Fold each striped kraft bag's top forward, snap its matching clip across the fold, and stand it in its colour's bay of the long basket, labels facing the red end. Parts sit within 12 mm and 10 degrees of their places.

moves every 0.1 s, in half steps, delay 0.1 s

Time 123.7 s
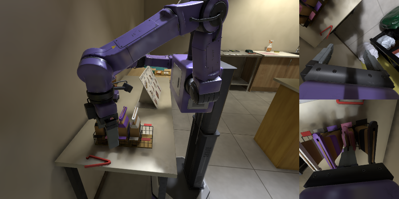C527 R449606410500600500400500507002e482549487 L467577335500600500556500417094e539490366

hold
hold
hold
R500502500
R500512500
R500526500500500498500
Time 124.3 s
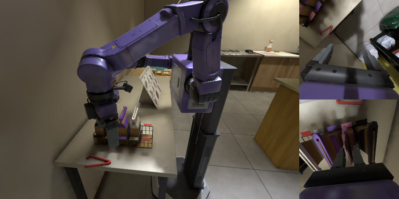C527 R449607410500600500400500507025e482549487 L467577335500600500556500417094e539490366

R502528500500500496500
hold
R500506500
hold
R500500500500500500474
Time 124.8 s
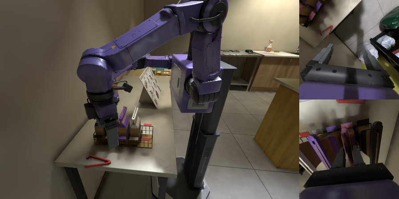C527 R449610410502600500400502507025e482551487 L467577335500600500556500417094e539490366

hold
hold
hold
R500494500498500500500
R500482500496500498500
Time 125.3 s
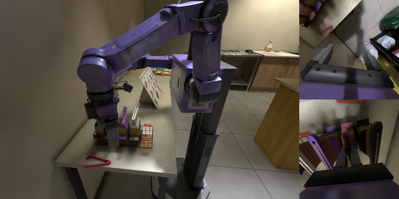C527 R449610410502600500400502507016e482551487 L467577335500600500556500417094e539490366

R502470502494500494500
R502464504494500492500
R500468504494500494500
R500478502
R500490500
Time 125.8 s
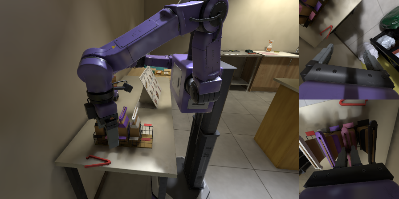C527 R449604410505600496400506507016e482549489 L467577335500600500556500417094e539490366

hold
hold
R500500500500500500512
hold
R500498500
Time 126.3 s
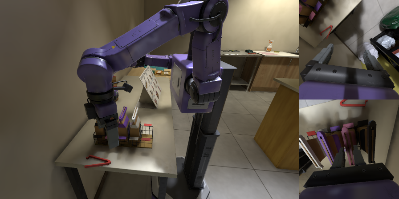C527 R449604410505600495400506507028e482549489 L467577335500600500556500417094e539490366

R500478498504500504500
R500452494509500510522
R499432488509500512500
R499428486e515464473
R501446488e511478481
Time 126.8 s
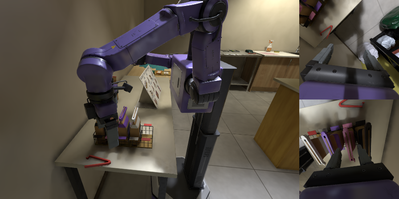C527 R449594409500600500400500507050e484543485 L467577335500600500556500417094e539490366

Re505492490
hold
hold
hold
R494498534500522500500
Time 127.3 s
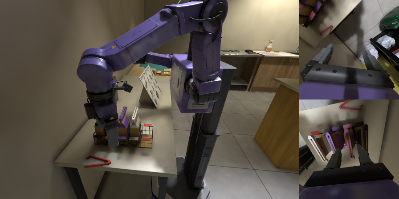C527 R449591408500600500400500507050e484542484 L467577335500600500556500417094e539490366

R486494573500548500494
R476490611500580500500
R473490628500600500500e496462614
R473490630500612500500e504460608
R476490621500616498500e513460599
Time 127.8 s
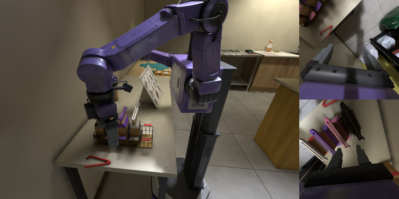C527 R444589428499600499419500558044e483535504 L467577336500600500556500417094e539490366

R478490611500618498500e521458585
R478492605500618498500e524460575
R479492601500620498500e527460565
R479494599500618498500e529462559
R481494595502618498500e531464550
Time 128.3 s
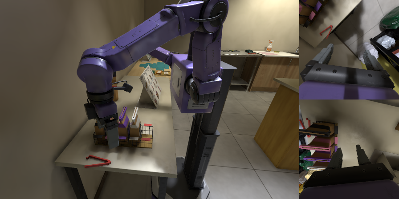C527 R440588451500600499493501600044e488527520 L467577335500600500556500417094e539490366

R479494593502616498500e530466544
R481494589502616500500e530468538
R479494587500616500500e532470536
R481494587500618500500e532472532
R481494589500618500500e529472526
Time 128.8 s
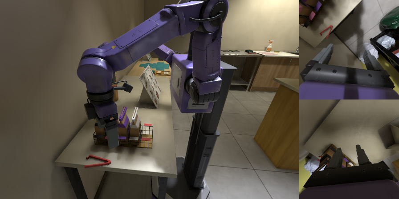C527 R435587470500600499572501570044e494520529 L467577335500600500556500417094e539490366

R481496589500618500500e529472522
R479496589500616498500e527476519
R479498589500616498500e525478515
R479498589500616498500e523480513
R479500591502616500500e521482511
